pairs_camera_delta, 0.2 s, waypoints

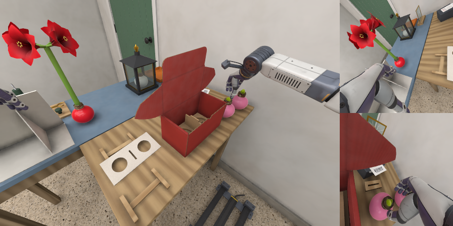R 308 -105 668, 0 77 64, 11 -64 76, 56, tips 15 11 124, 21 82 126, 4 82 126, -13 83 122, -28 85 110. L -434 19 343, 0 77 64, 6 64 -77, 96, tips 15 12 123, 21 -106 124, 4 -106 125, -13 -107 122, -28 -104 102. Base. Head -4 40. Camera 1297, 0 -77 -64

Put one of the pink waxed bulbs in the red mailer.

R: position x=+1 y=+14 z=+13 grip=+1 thumb thumb_x=+0 thumb_y=+0 thumb_z=+0 index index_x=+0 index_y=+0 index_z=+0 middle middle_x=+0 middle_y=+0 middle_z=+0 ring ring_x=+0 ring_y=+0 ring_z=+0 | L: position x=+0 y=+0 z=+0 | base forward=+0 left=+0 turn_left=+0.0 | head pan=+0.1 tilt=-0.1
